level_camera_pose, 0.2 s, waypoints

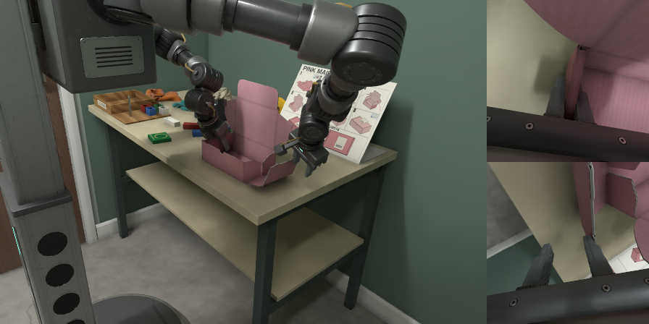R 185 444 936, 2 84 54, -60 -42 68, 43. L -50 492 1185, 38 86 34, 67 0 -75, 9. Base. Camera 521, 1 42 91, 100 -3 0
R546611484502584554440458568043 L488623546538586534567500425009 B500500500

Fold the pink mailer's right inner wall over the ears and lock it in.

R540606489509580559441457568058 L488625547540585535566500425008
